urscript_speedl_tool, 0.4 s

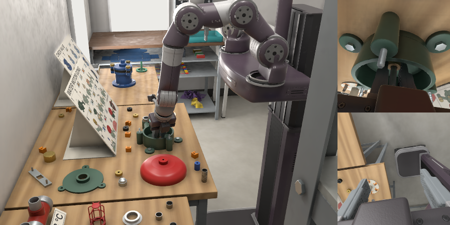R 126 382 1635, 0 100 1, 99 0 14, 94. L -45 656 1169, -16 90 41, -93 0 -37, 21. Base. Camera 1545, 0 43 90, 100 1 0

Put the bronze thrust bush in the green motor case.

speedl(in_tool([0.000, 0.000, 0.000, 0.00, 0.00, 0.00]), a=5) # right
rq_move(0) # right
speedl(in_tool([-0.001, 0.000, 0.000, 0.00, 0.00, 0.00]), a=5) # left
rq_move(167) # left
set_base([0.000, 0.000, 0.000])
